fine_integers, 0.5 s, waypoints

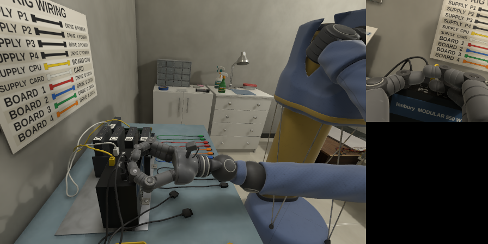R 449 -994 967, 12 -98 17, -98 -9 17, 2, tips 0 -16 160, 15 2 155, -15 15 161. Base. Camera 787 -902 1231, -91 9 -41, 7 100 7
44900,-99433,96744,12293,-9032,12417,183,0,-1609,15977,1517,186,15481,-1517,1462,16098,0,0,0

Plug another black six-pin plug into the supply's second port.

45075,-100010,97093,13660,-10145,12969,1648,0,-2086,15880,1517,1631,15850,-1517,1879,15993,-1,-8,-4
